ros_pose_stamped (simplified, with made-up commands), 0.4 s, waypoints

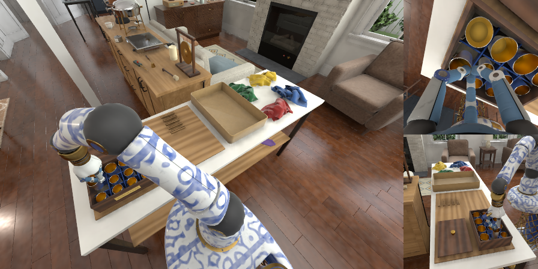R 480 323 120, 0 10 -100, -3 -99 -10, 0, tips 0 -9 146, 6 4 146, -5 3 146. Base. Camera 4 109 755, 53 -35 -77, -55 -83 0
pose: {position: {x: 0.4805, y: 0.3230, z: 0.1204}, orientation: {x: -0.999, y: 0.012, z: 0.002, w: 0.050}}
gripper: {position: 0.0000}
thumb: {thumb_x: 0.0000, thumb_y: -0.0089, thumb_z: 0.1460}
index: {index_x: 0.0057, index_y: 0.0037, index_z: 0.1459}
middle: {middle_x: -0.0050, middle_y: 0.0034, middle_z: 0.1463}
base: {forward: 0.0000, left: 0.0000, turn_left: 0.000}

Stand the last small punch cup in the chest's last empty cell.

pose: {position: {x: 0.4804, y: 0.3226, z: 0.0749}, orientation: {x: -0.998, y: 0.012, z: -0.001, w: 0.055}}
gripper: {position: 0.0167}
thumb: {thumb_x: 0.0000, thumb_y: 0.0093, thumb_z: 0.1354}
index: {index_x: -0.0165, index_y: -0.0090, index_z: 0.1287}
middle: {middle_x: 0.0187, middle_y: -0.0103, middle_z: 0.1279}
base: {forward: -0.0001, left: -0.0003, turn_left: 0.000}
